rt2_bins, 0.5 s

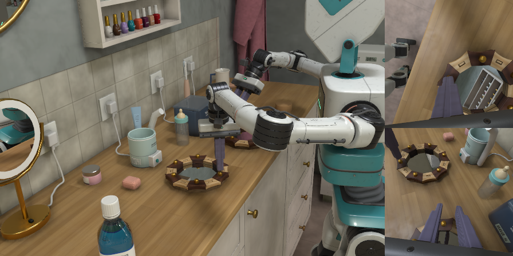R 470 -130 134, 45 46 -77, 71 -70 0, 29. L 466 165 68, 1 -4 -100, 96 27 0, 0. Base. Camera 276 1338 715, 21 -90 -39, -98 -21 -5

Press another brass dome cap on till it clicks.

0 128 128 128 128 128 128 198 128 127 106 134 129 128 255 128 128 128
